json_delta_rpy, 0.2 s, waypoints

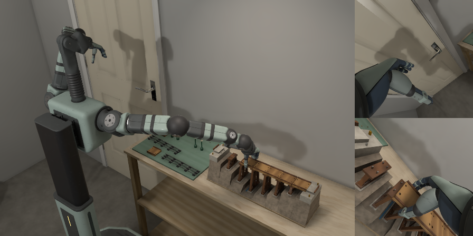R 421 -704 1012, 0 1 -100, 100 -5 0, 62, tips 12 1 105, 20 76 106, 5 76 105, -8 37 47. L 482 326 1309, 0 0 -100, -100 0 0, 81, tips 13 10 103, 18 -89 104, 3 -89 105, -11 -90 102. Base. Camera -821 -1270 2092, 67 53 -52, 59 -80 -6

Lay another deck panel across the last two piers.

{"right": {"position": {"x": 0.1, "y": 0.0, "z": 0.0}, "grip": 0.90, "thumb": {"thumb_x": 0.0, "thumb_y": -3.5, "thumb_z": -0.1}, "index": {"index_x": 0.0, "index_y": 5.4, "index_z": -0.1}, "middle": {"middle_x": 0.0, "middle_y": 6.1, "middle_z": -0.1}, "ring": {"ring_x": 0.0, "ring_y": -1.0, "ring_z": 3.9}}, "left": {"position": {"x": 0.0, "y": 0.5, "z": -0.1}, "rotation": {"roll": -0.1, "pitch": -0.1, "yaw": 0.0}}, "base": {"forward": 0.0, "left": -0.3, "turn_left": 0.0}}
